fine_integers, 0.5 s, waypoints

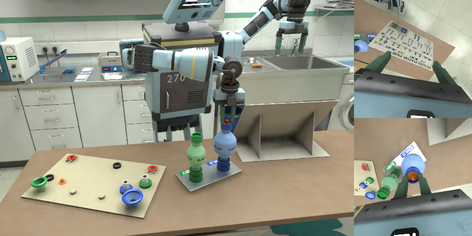R 475 36 245, 0 0 -100, 23 97 0, 27. L 339 391 462, 0 0 -100, 0 100 0, 110. Base. Camera 1298 -424 700, -86 27 -43, 30 95 -1
47497,3601,24537,-3599,-31168,48,2720,33923,39100,46219,3,-31392,-21,11000,0,0,0

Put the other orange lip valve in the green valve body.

47245,2276,26593,-3760,-31233,86,2758,33923,39098,46224,-6,-31430,0,11000,-38,-21,-2
